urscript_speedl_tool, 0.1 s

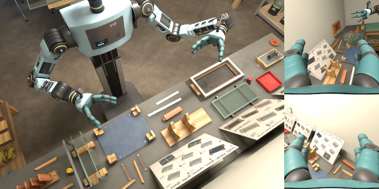R -157 737 265, 90 7 -43, -41 -17 -90, 112, tips 19 -66 131, 19 66 131, -19 66 131, -19 -66 131. L 306 713 555, -53 7 -84, -81 23 53, 112, tips 19 66 131, 19 -66 131, -19 -66 131, -19 66 131. Base. Camera 1210, 0 90 43, 100 0 0

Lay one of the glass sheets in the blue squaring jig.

speedl(in_tool([-0.004, 0.001, 0.019, 0.00, 0.00, 0.00]), a=5) # right
rq_move(0) # right
set_thumb([0.000, 0.000, 0.000]) # right
set_index([0.000, 0.000, 0.000]) # right
set_middle([0.000, 0.000, 0.000]) # right
set_ring([0.000, 0.000, 0.000]) # right
speedl(in_tool([-0.013, -0.017, 0.000, 0.00, 0.00, 0.00]), a=5) # left
rq_move(0) # left
set_thumb([0.000, 0.000, 0.000]) # left
set_index([0.000, 0.000, 0.000]) # left
set_middle([0.000, 0.000, 0.000]) # left
set_ring([0.000, 0.000, 0.000]) # left
set_base([0.000, 0.000, 0.00])
